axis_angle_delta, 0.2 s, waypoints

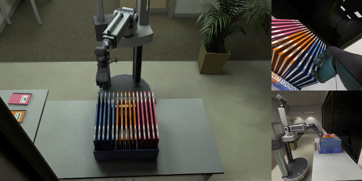R 600 -246 312, 9 -2 -100, 98 -17 9, 17, tips 15 31 122, 24 64 123, 6 63 123, -9 31 78, -18 32 71. Base. Camera 1524 -309 1359, -63 18 -76, 24 97 3

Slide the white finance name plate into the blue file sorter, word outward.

position: 0.0 0.1 0.0; gripper: 1.7; thumb: 0.0 0.0 0.0; index: 0.0 0.0 0.0; middle: 0.0 0.1 0.1; ring: 0.0 0.0 -0.1; little: 0.1 0.0 0.0
base: -1.6 5.0 0.0
